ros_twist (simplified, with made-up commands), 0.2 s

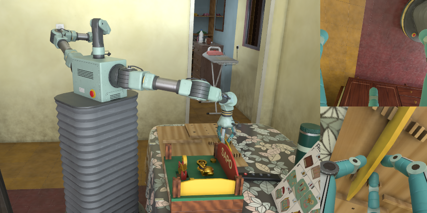R 444 -564 71, 0 0 -100, -73 68 0, 26, tips 0 -21 146, 18 11 146, -18 11 146. L 361 502 338, 0 0 -100, 0 -100 0, 142, tips 0 82 147, 71 -41 147, -71 -41 147. Base. Camera -886 -1298 737, 70 65 -30, 68 -73 1

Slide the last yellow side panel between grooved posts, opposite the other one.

right_twist: {linear: {x: 0.000, y: 0.000, z: 0.000}, angular: {x: 0.00, y: 0.00, z: 0.00}}
right_gripper: {position: 0.021}
right_thumb: {thumb_x: 0.000, thumb_y: 0.028, thumb_z: 0.000}
right_index: {index_x: -0.021, index_y: -0.013, index_z: -0.002}
right_middle: {middle_x: 0.021, middle_y: -0.010, middle_z: 0.000}
left_twist: {linear: {x: 0.000, y: 0.000, z: 0.000}, angular: {x: 0.00, y: 0.00, z: 0.00}}
left_gripper: {position: 0.142}
left_thumb: {thumb_x: 0.000, thumb_y: 0.000, thumb_z: 0.000}
left_index: {index_x: 0.000, index_y: 0.000, index_z: 0.000}
left_middle: {middle_x: 0.000, middle_y: 0.000, middle_z: 0.000}
cmd_vel: {linear: {x: 0.000, y: 0.000}, angular: {z: 0.00}}
